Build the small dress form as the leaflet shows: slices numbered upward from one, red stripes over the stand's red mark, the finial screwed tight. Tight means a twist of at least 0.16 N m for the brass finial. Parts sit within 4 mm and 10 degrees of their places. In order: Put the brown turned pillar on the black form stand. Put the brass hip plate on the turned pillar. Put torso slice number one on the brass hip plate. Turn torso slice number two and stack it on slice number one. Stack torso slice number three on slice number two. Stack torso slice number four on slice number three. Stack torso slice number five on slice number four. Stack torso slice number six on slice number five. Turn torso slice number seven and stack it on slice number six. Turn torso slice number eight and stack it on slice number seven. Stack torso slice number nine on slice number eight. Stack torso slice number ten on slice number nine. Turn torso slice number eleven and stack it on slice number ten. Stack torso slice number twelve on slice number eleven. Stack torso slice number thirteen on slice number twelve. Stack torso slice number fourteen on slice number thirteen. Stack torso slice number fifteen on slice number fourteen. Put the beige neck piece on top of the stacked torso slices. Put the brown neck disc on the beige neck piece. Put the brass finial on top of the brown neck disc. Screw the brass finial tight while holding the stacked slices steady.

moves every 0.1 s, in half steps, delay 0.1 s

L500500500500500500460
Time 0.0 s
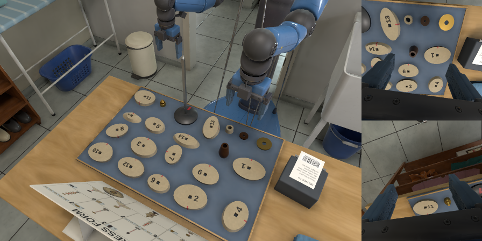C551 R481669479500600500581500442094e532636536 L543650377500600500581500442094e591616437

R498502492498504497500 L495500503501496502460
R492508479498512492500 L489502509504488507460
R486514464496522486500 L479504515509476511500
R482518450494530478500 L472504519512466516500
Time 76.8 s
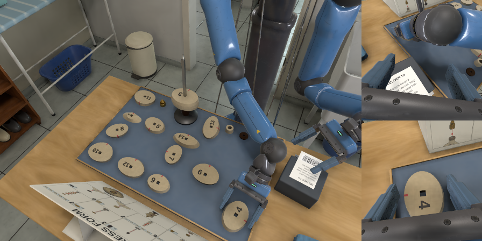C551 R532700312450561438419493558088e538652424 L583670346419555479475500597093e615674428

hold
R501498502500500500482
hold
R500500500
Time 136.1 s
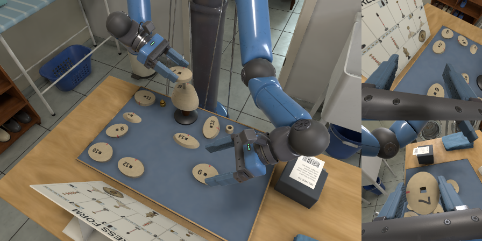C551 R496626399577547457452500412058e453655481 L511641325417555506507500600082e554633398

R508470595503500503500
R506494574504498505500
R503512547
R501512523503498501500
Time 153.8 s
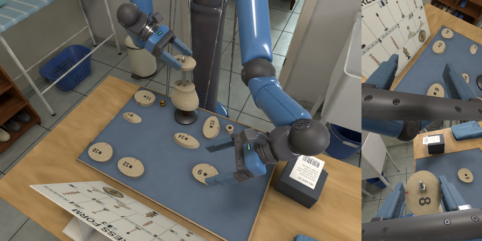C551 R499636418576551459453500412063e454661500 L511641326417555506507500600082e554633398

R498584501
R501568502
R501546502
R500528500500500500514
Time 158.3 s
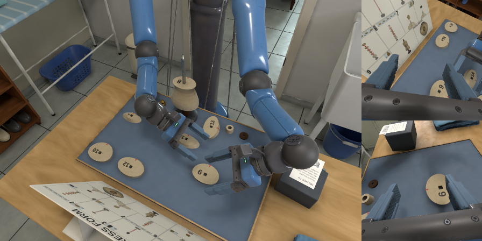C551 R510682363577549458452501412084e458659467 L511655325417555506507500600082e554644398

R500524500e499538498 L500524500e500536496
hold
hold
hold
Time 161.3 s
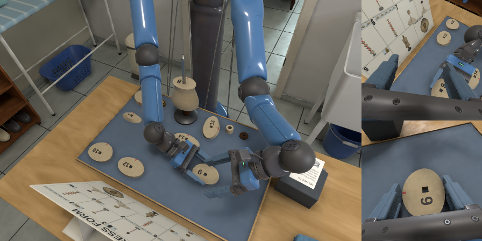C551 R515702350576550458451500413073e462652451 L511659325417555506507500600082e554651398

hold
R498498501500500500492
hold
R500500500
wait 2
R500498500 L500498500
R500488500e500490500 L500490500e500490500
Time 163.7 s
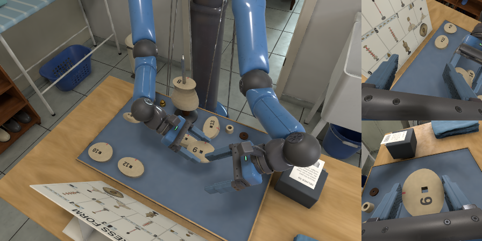C551 R510673357579548462455504411072e459651458 L511652325417555506507500600082e554643398

R484404539499498494500
R485406546
R485408550499498498500
R483412557
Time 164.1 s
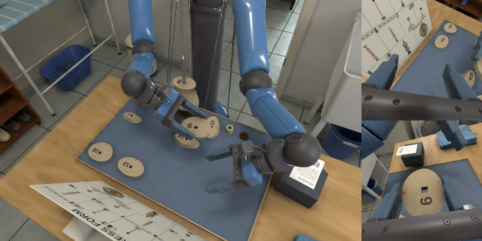C551 R507652366581545462455505411072e457655462 L511652325417555506507500600082e554643398

R484416564497500499500
R487424571
R488430577
R487438582499500503500
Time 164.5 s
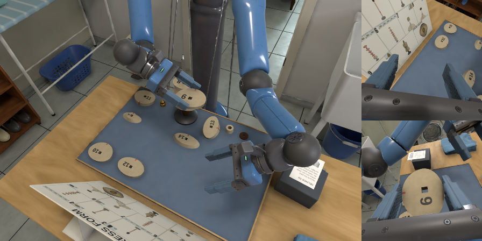C551 R503634381580545461455504411072e455658466 L511652325417555506507500600082e554644398

R487444586
R488454592500500504500
R488466597500500504500
R489478596501502506500
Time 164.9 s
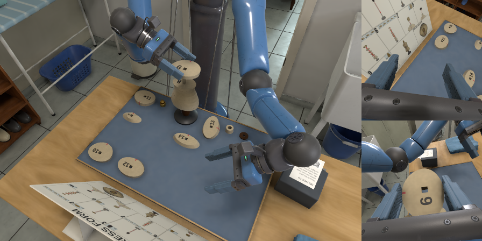C551 R500623400579547459453502412072e454660470 L511652325417555506507500600082e554643398

R490490594501502506500
R494502572502500506500
R496512545
R498510520501498502500
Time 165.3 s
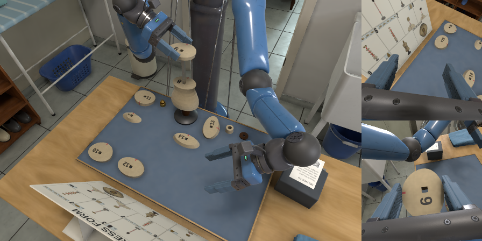C551 R498622418576550458451500413072e454664477 L511652326417555506507500600082e554643398

hold
hold
hold
R506500499
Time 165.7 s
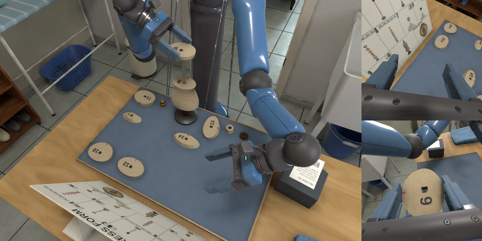C551 R498623419576550459452500412072e454665479 L511652325417555506507500600082e554644398

R510504498
R506512499
R503522501
R500526500
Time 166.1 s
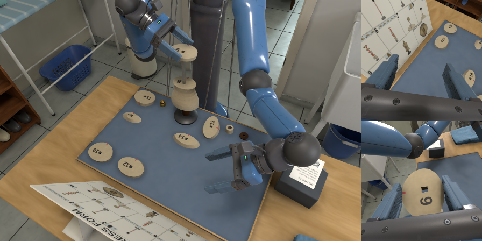C551 R499625419576550459452500412072e454666480 L511652325417555506507500600082e554644398

R498528501
R498538501
R500552500
R501572502
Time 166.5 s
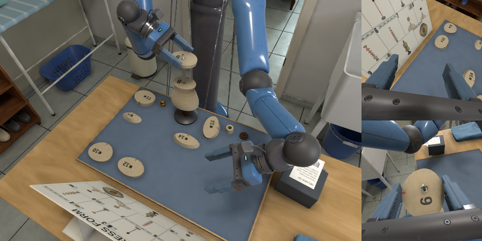C551 R499633419576550459452500412072e454668487 L511652325417555506507500600082e554644398

R501586502
R501580502
R500564500
R498544501
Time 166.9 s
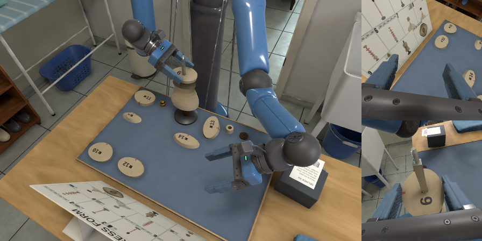C551 R499650419576550459452500412072e454672502 L511652325417555506507500600082e554644398

R498526501500500500514
R500512500
hold
hold
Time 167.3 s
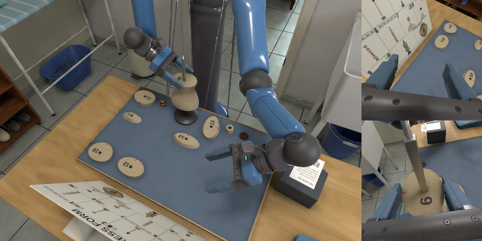C551 R499655419576550459452500412072e454673507 L511652325417555506507500600082e554644398

hold
hold
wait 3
R484486509
R469472518500500500505
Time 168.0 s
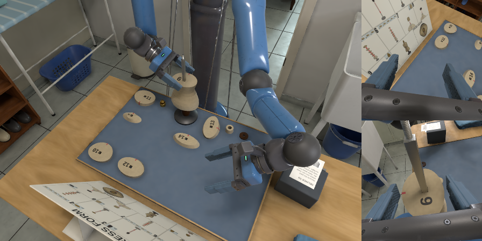C551 R499655419576550459452500412086e454673507 L511652325417555506507500600082e554644398

R456466519
R446468510499500503500
R430480489498500505500
R416496467499498507500
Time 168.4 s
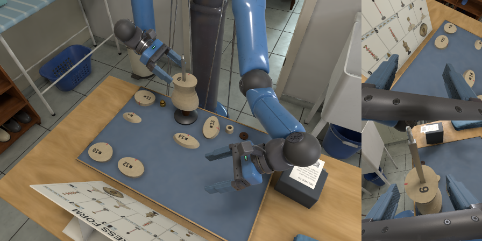C551 R490649422575551458452499412086e453673505 L511652325417555506507500600082e554644398

R411514451501498506500
R413526444501498506500
R416536443501498506500
R421542443501498506500
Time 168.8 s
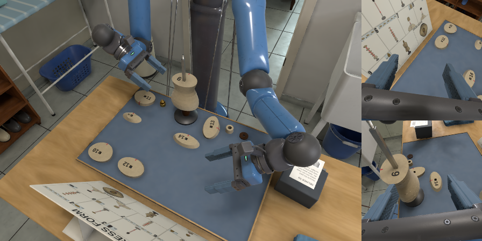C551 R471651413574554459453497412091e447670495 L511652325417555506507500600082e554644398

R423548444502498504500
R426554445503498503500
R428558444
R429560446503500503500
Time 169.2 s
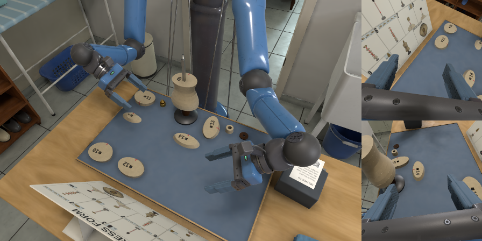C551 R454661400573556462456497410091e440667486 L511652325417555506507500600082e554644398

R431564447
R430566450503502503500
R431566451503504503500
R428564450504504505500
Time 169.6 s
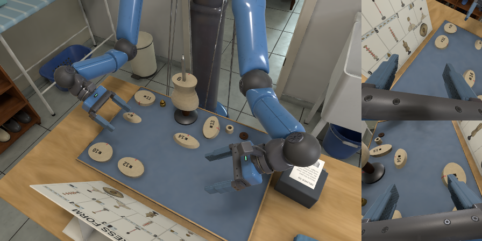C551 R438675389573557463456499410091e433662478 L511652325417555506507500600082e554644398

R427562451505506507500
R428556455505508507500
R444546466502506506500
R462532477500504504500
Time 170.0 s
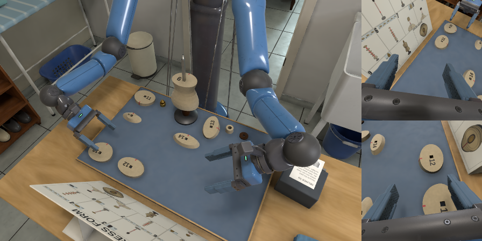C551 R423688378571560463453501412091e423652468 L511652325417555506507500600082e554644398

R482518488502504504500
hold
hold
hold
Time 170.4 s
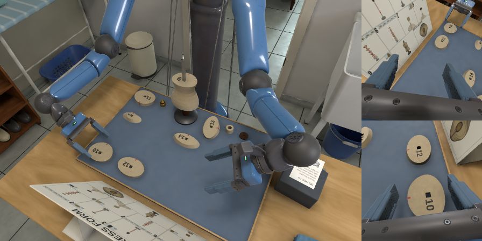C551 R417692375569562462451501413091e420648464 L511652325417555506507500600082e554644398

R502522499
R501542497
R501544497
R499534498498498501500
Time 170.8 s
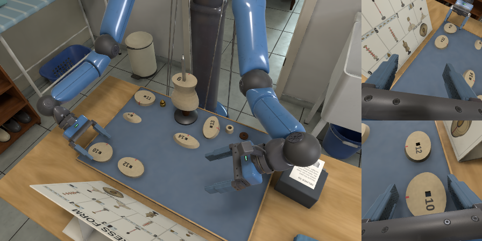C551 R418697375569562462451501413091e420648464 L511652325417555506507500600082e554644398

R500520500
hold
hold
R500498500500500500482
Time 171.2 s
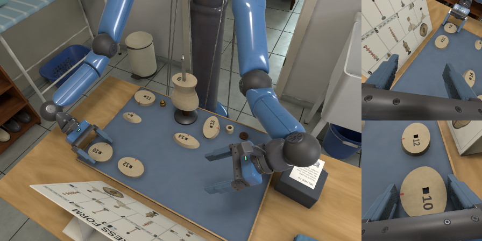C551 R418702375569562462452500412091e419646462 L511652325417555506507500600082e554644398

R500500500
hold
hold
hold
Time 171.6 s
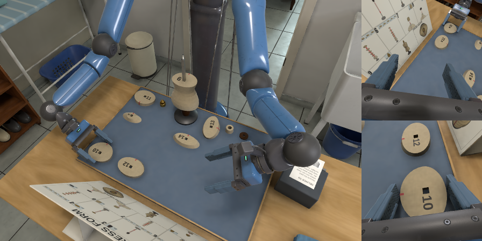C551 R418702375569562462452500412080e419646462 L511652325417555506507500600082e554644398

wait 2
R501498502500500500492
hold
R500500500
R500500500
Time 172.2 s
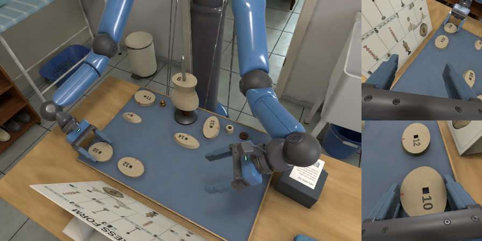C551 R418702375569562462452500412079e419646462 L511652325417555506507500600082e554644398

R500498500
R500490500e501494502 L500490500e500492500
R501476502e501478502 L500476500e500476500
R501460502e501464502 L501460502e500462500
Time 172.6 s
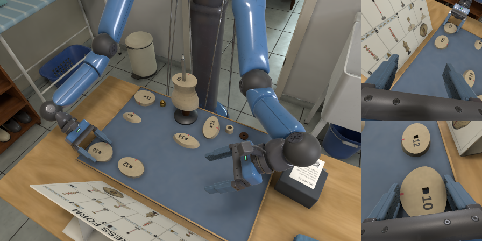C551 R418701375569562462452500412079e419645462 L511651325417555506507500600082e554643398

R501450502e502460504 L499450503e499456498
R501448502e502462504 L501448502e499456498
R500454500e501462502 L500452500e499458498
R500462500e500462500 L500460500e500462500
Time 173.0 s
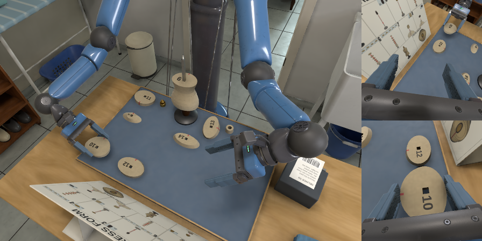C551 R418691375569562462452500413079e419637463 L511641325417555506507500600082e554634398

R500464500e500462500 L500466500e500464500
R500462500e500462500 L500464500e500462500
R501464502e500460500 L501464502e501462502
R501474502e498458496 L501474502e500464504
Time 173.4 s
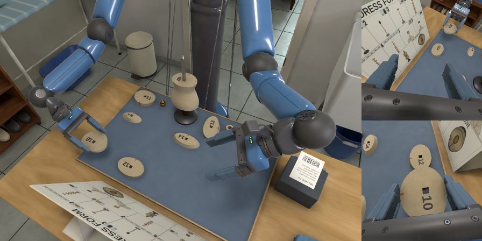C551 R418683375569562462452500412079e419629463 L511633325417555506507500600082e554626398

hold
hold
hold
hold
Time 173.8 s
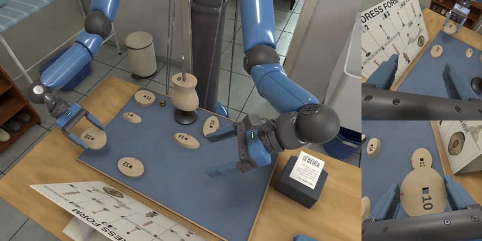C551 R418680375569562462452500412079e419623462 L511630326417555506507500600082e554621398

hold
R521490504502500499500
R544480505502498499500
R565462509502498499500
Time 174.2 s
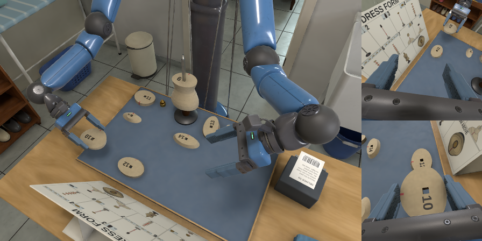C551 R419679375569562462452501412079e420625463 L510630325417555506507500600082e554621398

R578442510501498497500
R579430516
R573422518498498496500
R569418523
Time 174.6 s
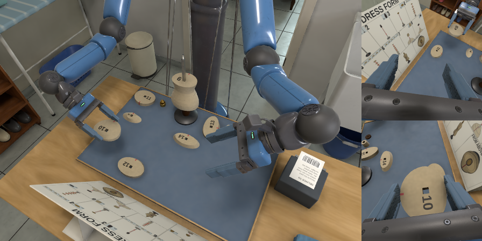C551 R435668377569562464452502412079e430634470 L511630325417555506507500600082e554621398

R566416526 L498498501
R566418530499498498500
R565420535497498499500
R567424539
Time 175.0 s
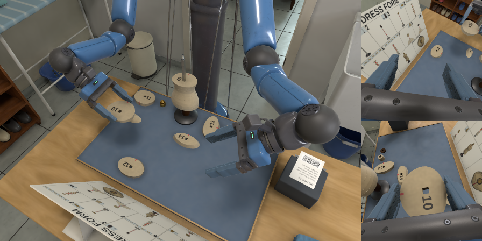C551 R449650383570561463453501412079e437639475 L510630325417555506507500600082e554621398

R568428542498500501500
R573434547
R574440551
R574446555
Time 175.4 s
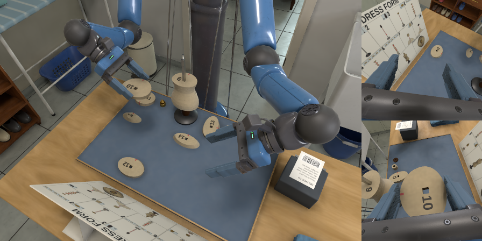C551 R465634392569561462453499412079e443642478 L511630325417555506507500600082e554621398

R576452559500500500500
R579460562
R580468563500500500500
R580478563
